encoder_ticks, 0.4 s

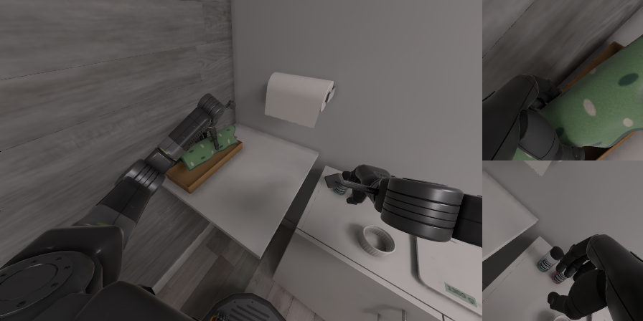R joints 106 47 -101 134 -136 86 -84, 447 -144 1023, 25 -2 -97, 97 -6 25, 30, tips 15 24 124, 21 69 125, 4 69 125, -13 70 122, -27 72 109. L joints 61 37 -36 80 23 -109 77, 581 382 957, 0 -10 -99, -42 -90 9, 67, tips 16 -3 125, 21 -85 125, 4 -85 125, -13 -84 122, -28 -81 109. Torso joints 292. Base. Head 22 40. Camera 92 32 1389, 68 28 -68, 37 -93 -2
3251,2578,897,3575,498,3025,1090,30,15,24,124,21,69,125,4,69,125,-13,70,122,-27,72,109,2740,2466,1634,2959,2310,813,2924,67,16,-3,125,21,-85,125,4,-85,125,-13,-84,122,-28,-81,109,292,0,0,2048,2296,2506

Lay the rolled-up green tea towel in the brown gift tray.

3251,2578,897,3576,498,3025,1090,30,15,24,124,21,70,125,4,69,125,-12,70,122,-28,71,109,2758,2469,1652,2904,2306,776,2948,52,16,-25,124,20,-73,124,4,-80,125,-12,-82,121,-28,-81,109,292,0,0,2048,2294,2506
